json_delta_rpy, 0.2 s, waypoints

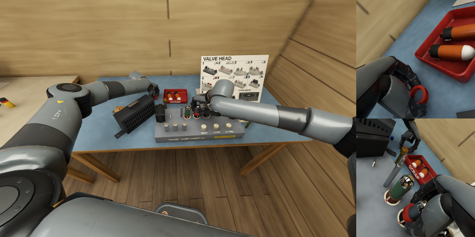R 598 -4 893, 0 0 -100, 78 63 0, 33, tips 16 21 123, 26 71 125, 6 70 125, -14 43 56. L 767 307 817, 1 -1 -100, -98 18 -1, 35, tips 17 -21 123, 26 -72 125, 6 -72 125, -13 -41 66. Camera 127 14 1357, 65 12 -75, 19 -98 0

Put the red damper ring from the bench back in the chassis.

{"right": {"position": {"x": 0.0, "y": -0.1, "z": -3.8}, "rotation": {"roll": 0.0, "pitch": -0.1, "yaw": 0.0}, "grip": 0.21, "thumb": {"thumb_x": 0.0, "thumb_y": 1.9, "thumb_z": -0.5}, "index": {"index_x": 0.0, "index_y": -0.5, "index_z": -0.5}, "middle": {"middle_x": 0.0, "middle_y": -1.0, "middle_z": -0.5}, "ring": {"ring_x": 0.1, "ring_y": 0.0, "ring_z": -0.1}}, "left": {"position": {"x": 0.2, "y": 0.0, "z": 8.3}, "grip": 0.20, "thumb": {"thumb_x": 0.8, "thumb_y": -12.3, "thumb_z": -2.3}, "index": {"index_x": -0.5, "index_y": 6.0, "index_z": -1.0}, "middle": {"middle_x": 0.0, "middle_y": 6.7, "middle_z": -2.1}, "ring": {"ring_x": 0.0, "ring_y": 0.0, "ring_z": -3.0}}}
